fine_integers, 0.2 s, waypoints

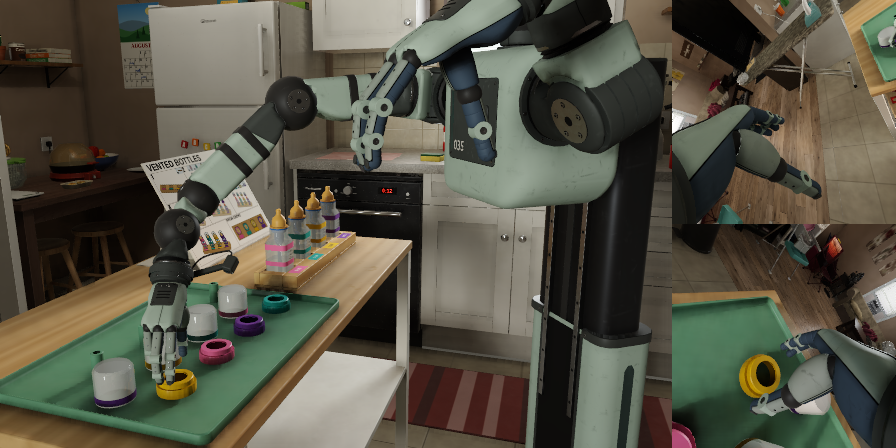R 591 -22 49, 0 -1 -100, 31 95 -1, 73, tips 13 -3 105, 20 83 106, 6 82 105, -8 34 55. L 386 409 394, 0 0 -100, -100 0 0, 81, tips 13 10 103, 18 -89 104, 3 -90 105, -11 -90 102. Base. Camera 571 820 442, -26 -94 -23, -96 27 -1
59132,-2167,4931,4943,30994,-146,7315,1257,-336,10466,2008,8268,10576,556,8211,10520,-850,3430,5521,38636,40927,39438,22198,-22195,-1,8060,1262,1029,10332,1774,-8901,10426,337,-8950,10525,-1054,-9013,10209,0,0,0

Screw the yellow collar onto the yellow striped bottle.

59070,-2098,3639,4964,30998,-118,6594,1257,64,10466,2009,7968,10576,557,7711,10520,-848,3429,5485,38647,40912,39442,22208,-22206,-22,8060,1262,1029,10332,1774,-8901,10426,336,-8950,10525,-1054,-9013,10209,2,-2,-3
